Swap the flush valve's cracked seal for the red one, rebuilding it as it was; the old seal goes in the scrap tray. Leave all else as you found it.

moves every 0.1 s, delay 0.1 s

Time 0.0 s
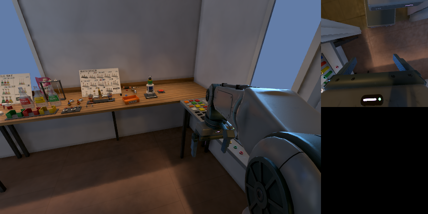C527 R547601351500600499401500483110e533527266

hold
R500498500
R500495500e500495500
R500490500e500489500
R500484500e500483500
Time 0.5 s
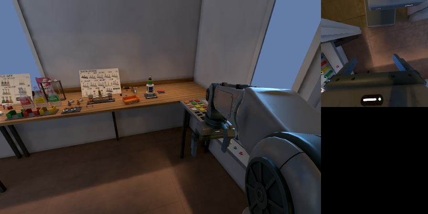C527 R546601351500600499401500483110e533528266

R500480500e500480500
R500476500e500479500
R500475500e500479499
R500476500e500479499
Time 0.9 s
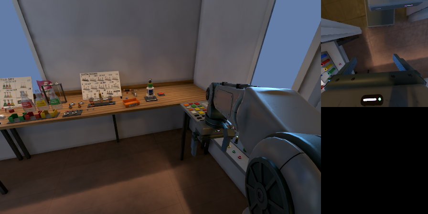C527 R546599351500600499401500483110e533527266

R500478500e500479500
R500479500e500479500
R500479500e500479500
R500480500e500479500
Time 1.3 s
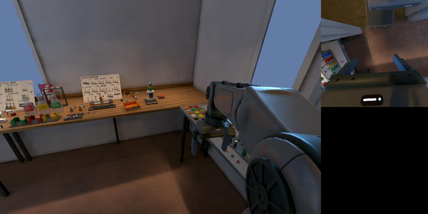C527 R546599351500600499401500483110e533528266

R500480500e500479500
R500479500e500479500
R500480500e500479500
R500480500e500479500
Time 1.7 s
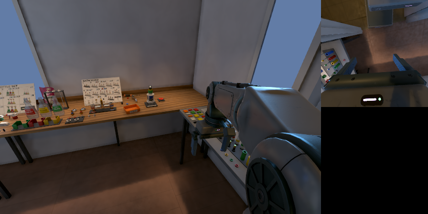C527 R546599351500600499401500483110e533527266

R500479500e500479500
R500479500e500479500
R500478500e500479500
R500480500e500479500
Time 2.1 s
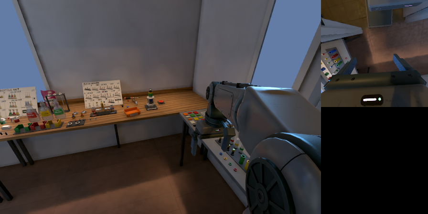C527 R546599351500600499401500483110e533527266

R500479500e500479500
R500479500e500479500
R501479500e500479500
R501481500e500479500
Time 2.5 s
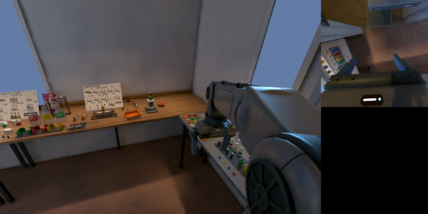C527 R546599351500600499401500483110e533527266

R500485500e500479501
R500490500e500484501
R500495500e500492500
hold
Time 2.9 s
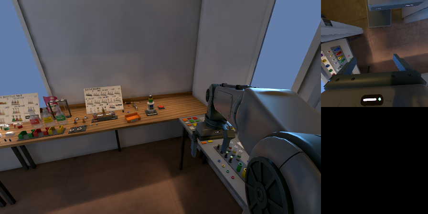C527 R547601351500600499401500483110e533527266

hold
hold
B502500500
B506500500
B512500500
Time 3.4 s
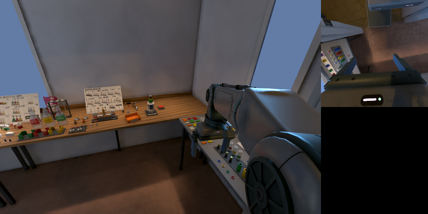C527 R547601351500600500401500483110e533527266

B519500500
B525500499
B530500499
B535500499
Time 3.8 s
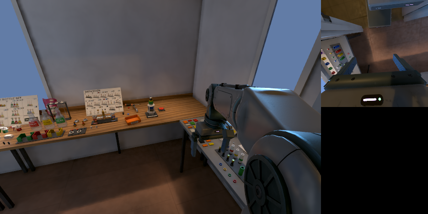C526 R546601352500600500401500483110e533527269

B540500500
B545500500
B549500500
B554500500
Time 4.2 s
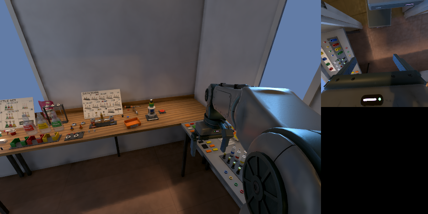C526 R546601353500600500401500483110e533527270

B558500500
B561500499
B564500499
B568500498
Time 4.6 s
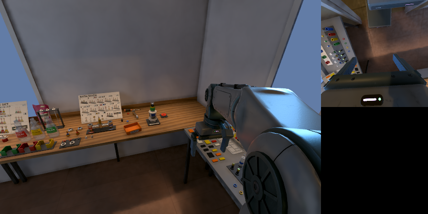C526 R546601353500600500401500483110e533527266

B570500499
B572500500
B573500500
B573500500
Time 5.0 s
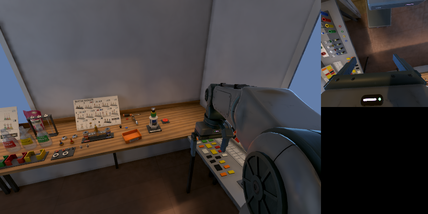C526 R546601353500600500401500483110e533527270

B574500500
B574500499
B574500498
B572500499
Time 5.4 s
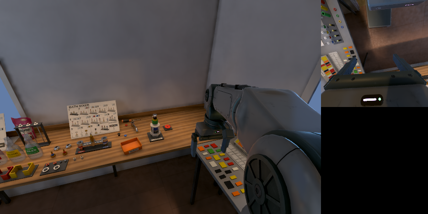C527 R547601351500600499401500483110e534528266

B571500499
B569500499
B567500500
B565500500
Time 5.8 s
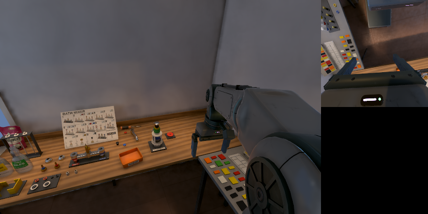C527 R547601351500600499401500483110e534528262

B562500500
B558500499
B553500500
B549500500
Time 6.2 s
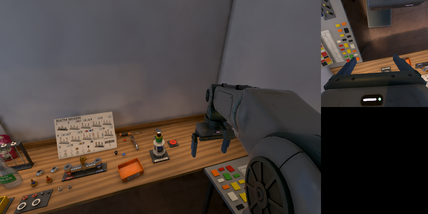C527 R547601351500600499401500483110e533528266

B545500500
B540500499
B535500499
B529500499
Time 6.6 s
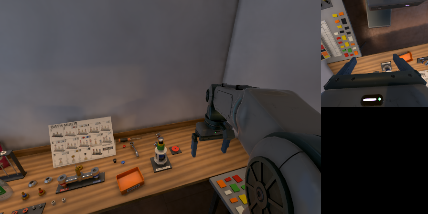C527 R547601351500600499401500483110e533528266

B524500500
B518500500
B512500500
B506500500
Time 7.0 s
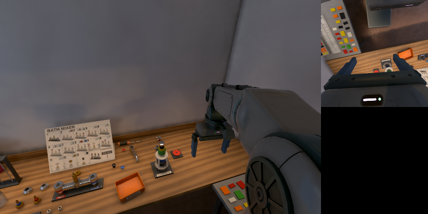C527 R547601351500600499401500483110e533528265

hold
hold
hold
hold
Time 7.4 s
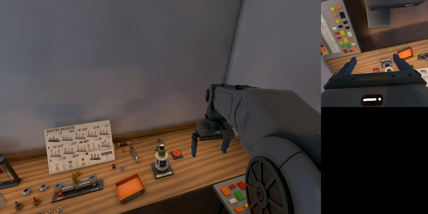C527 R547601351500600499401500483110e533528266

R494504509500498500500
R488507520500496500500
R481511532500495500500
R476514540500495500500
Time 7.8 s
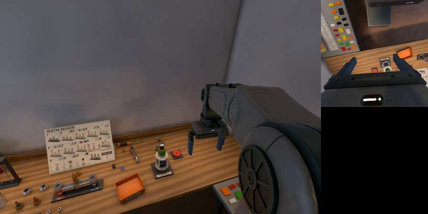C527 R540604361500600499403500478110e533528273

R472517543
R472519544501498500500
R473520544501499501500
R473520544501500501470
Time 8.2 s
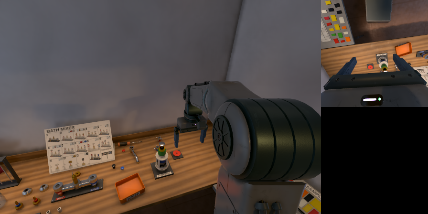C527 R530611377500600500403500475110e533531293

R473521544500501500500
R473523543500502500500
R474524543501502500500
R475524542501502500500
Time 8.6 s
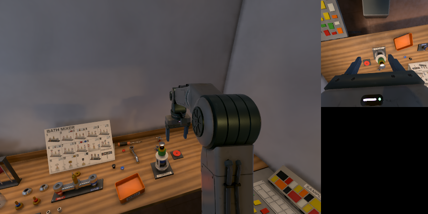C527 R517621398500600499403500477080e529539313

R475526541501503500500
R475528540501503500500
R477530537500502500500
R481531532
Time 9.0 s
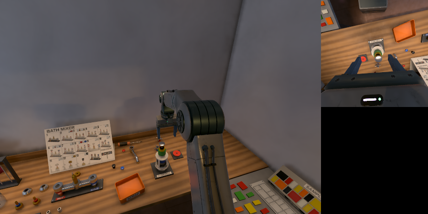C527 R508631413501600499402500481080e524551330

R488527522501501501500
R494521511
R499512503
R500507501
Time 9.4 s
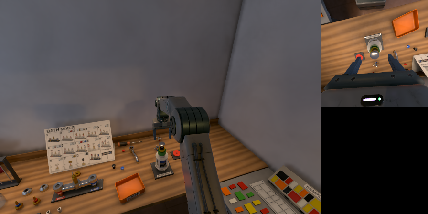C527 R504640420500600500402500481080e521558337

R500504500
hold
hold
hold
hold
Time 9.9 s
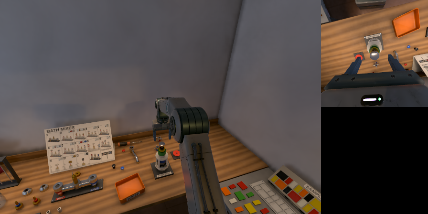C527 R504641420500600500402500481080e521558337

hold
R501501500
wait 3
R500510503
R499519506500500499490
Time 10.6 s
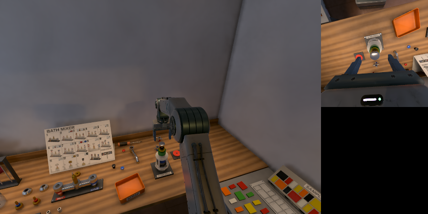C527 R504644421500600500402500481080e521559338

R499528508
R499530506
R500525503
R500517501
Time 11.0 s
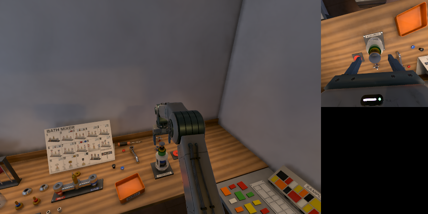C527 R504654422501600500402501481080e520564342

R500511500
R500506500
R500503500
hold
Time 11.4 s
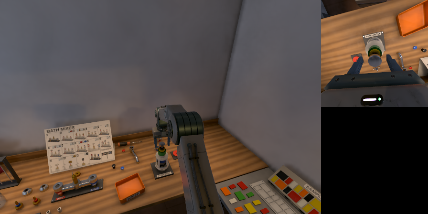C527 R504656423501600500402501481070e520565343

R500501500500500500460
R500501500500500500460
R501501500500500500486
hold
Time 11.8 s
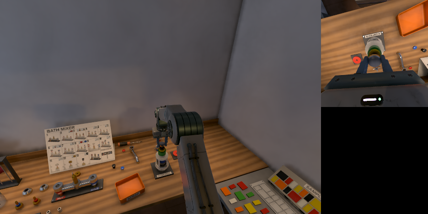C527 R504656423501600500402501481037e520565343

R501501500
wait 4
R501500500
R500498500
R500492500
R500485500
R502477499
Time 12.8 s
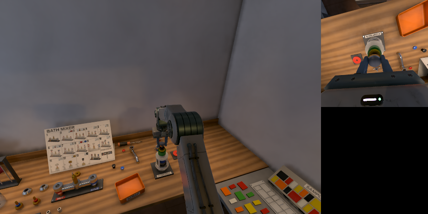C527 R504655422501600500402501481036e520564342

R505482497
R512496493499502500500
R521508487499504500500
R529521482500505501500
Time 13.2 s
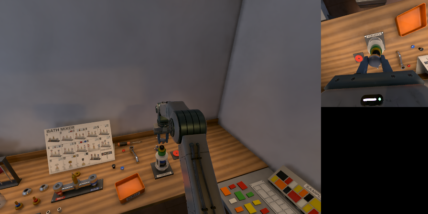C527 R507650420501600500401501483036e523560339

R532531481500506501500
R532537481500506500500
R531539482500505499500
R530540483500505500500
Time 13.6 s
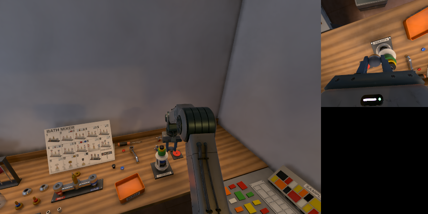C527 R521663412500600500400500492036e528559338

R528542484500506500500
R526544485500505500500
R524545486500505500500
R521547487500505500500
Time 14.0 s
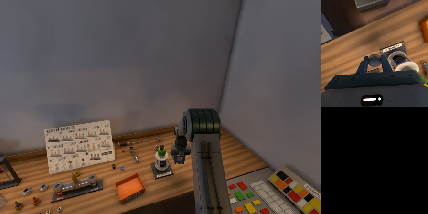C527 R532681406500600500400500499036e533563343

R518548489500504500500
R513546492500502500500
R509542495500502500500
R504532498
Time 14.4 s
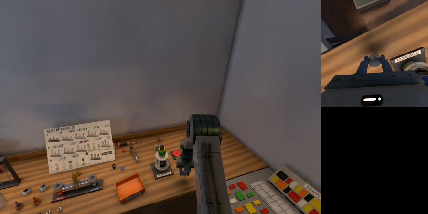C527 R539701401500600499400500505036e537574350

R501522500
R500512500
R500507500
hold
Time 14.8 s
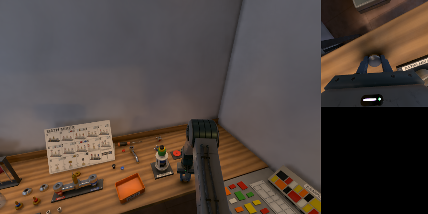C527 R540708401500600500400500505036e537578352

hold
R500504500500500500500
R500502500500500500520
hold
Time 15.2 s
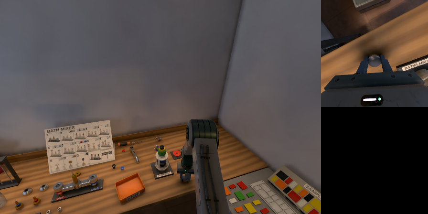C527 R540708401500600500400500506045e537578352

hold
hold
R500498500
R500490500
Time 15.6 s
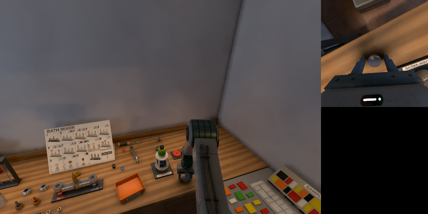C527 R540708401500600500400500505056e537577352

R499479500500503500500
R498467501500515500500
R496459502500528500500
R494459503500539500500
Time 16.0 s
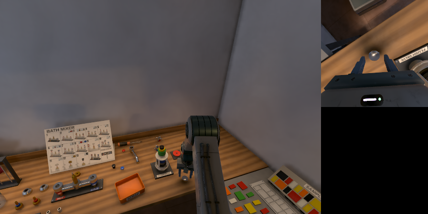C527 R539695401500600500404500527056e533569346

R492463504500547500500
R490466506500550500500
R488467508500550500500
R486468508500550501500
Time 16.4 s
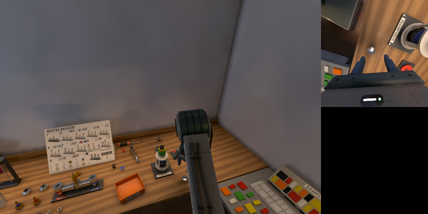C527 R535679404500600500446500584056e522562340

R484469509500551501500
R482471510499551500500
R480472512499550500500
R478474513500550500500
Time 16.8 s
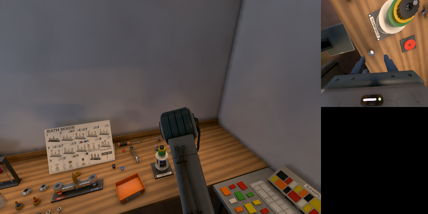C527 R528666408500600500519500598056e512560336

R476476514500551500500
R474480515500551500500
R472483517500550500500
R469486518500549500500
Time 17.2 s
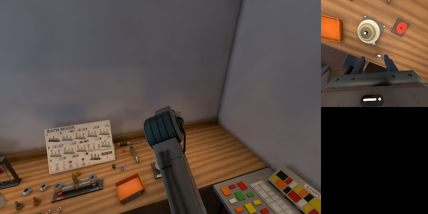C527 R517656415500600500581500559056e501564336

R468491519500545500500
R471502517500534500500
R478512513500521500500
R488517507500511501500
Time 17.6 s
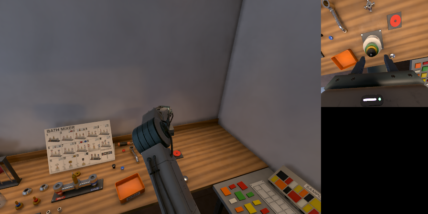C527 R504656422500600500600500509056e493572339

R496517503
R501513501501501500500
R501508500
R500504500500500500500
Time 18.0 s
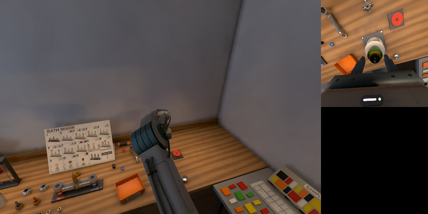C527 R503660423500600500600500507056e493575340

hold
hold
hold
R500500499500500500464
hold
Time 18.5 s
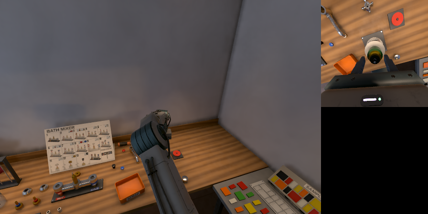C527 R503661423500600500600500507045e493575340

hold
hold
R499501500500499500500
R499501500500494500500
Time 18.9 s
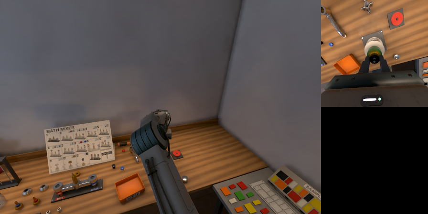C527 R504661423500600500600500508028e493575340

R499501500500488500500
R499501500500477500500
R499501500500467500500
R499501500500457500500
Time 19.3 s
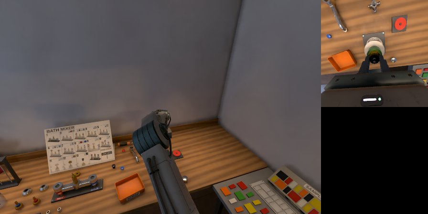C527 R504661423500600500590500545028e495574340

R499500500500450500500
R499500500500447500500
R499500500501446500500
R499500500500446500500
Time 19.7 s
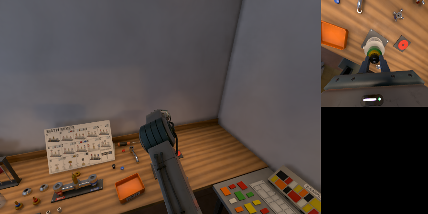C527 R504661423500600500541500591028e500571341

R499500500500446500500
R498500500500447501500
R498500500500447501500
R499500499500446500500
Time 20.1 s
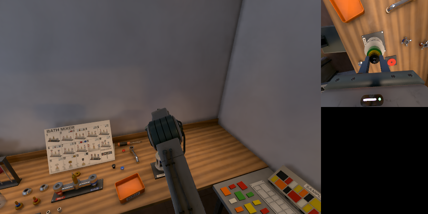C527 R504661423500600500464500593028e506569342

R499500499500446500500
R499500499500447501500
R499500499500447500500
R499500499500446500500
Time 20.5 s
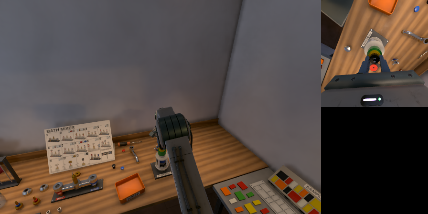C527 R503661423500600500408500540028e512568343

R499500499500446500500
R500500499500447500500
R500500499500447500500
R500500499500447500490
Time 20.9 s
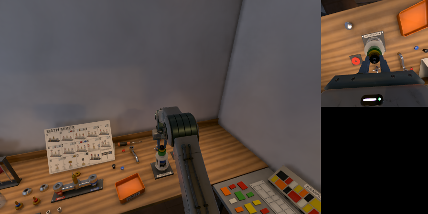C527 R503661423500600500412500453028e518567344

R501500499500447500500
R501500499500447500500
R501500499501447499500
R502500499501447499500
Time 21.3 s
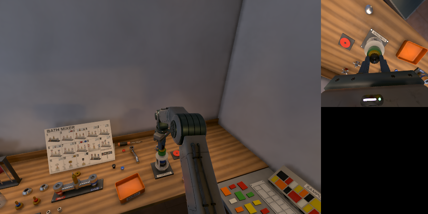C527 R503661423500600500462500408028e524568345

R502500499501447500500
R502500500501448500500
R502500500501448500500
R502500500501447500500
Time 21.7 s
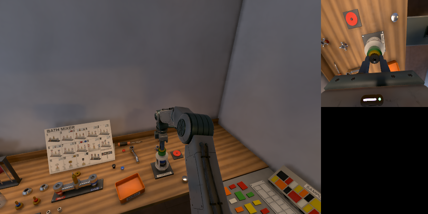C527 R503661423500600500539500408028e530569346

R502500500501447500500
R502500500501447500500
R502500500501447500500
R502500501501447500500
